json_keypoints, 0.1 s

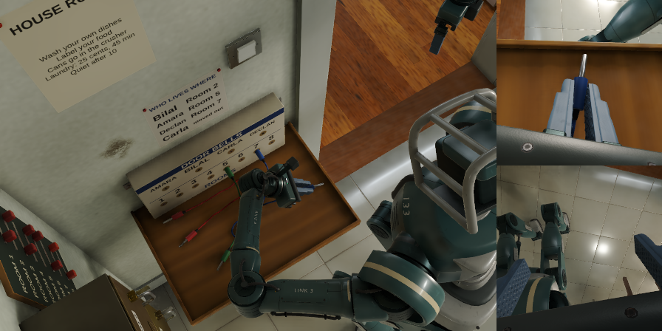R 247 -335 437, 0 0 -100, 0 -100 0, 110. L 380 32 44, -44 -54 -71, -78 62 1, 13. Base. Camera 108 535 1536, 28 -29 -92, -82 -57 -7
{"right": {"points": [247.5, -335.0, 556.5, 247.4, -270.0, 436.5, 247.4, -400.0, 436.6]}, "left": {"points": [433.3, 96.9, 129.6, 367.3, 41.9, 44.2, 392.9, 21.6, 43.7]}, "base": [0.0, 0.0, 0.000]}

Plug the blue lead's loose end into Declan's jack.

{"right": {"points": [247.3, -335.0, 556.6, 247.2, -270.0, 436.6, 247.3, -400.0, 436.7]}, "left": {"points": [426.3, 105.9, 166.6, 379.9, 34.8, 81.1, 398.2, 26.1, 80.8]}}
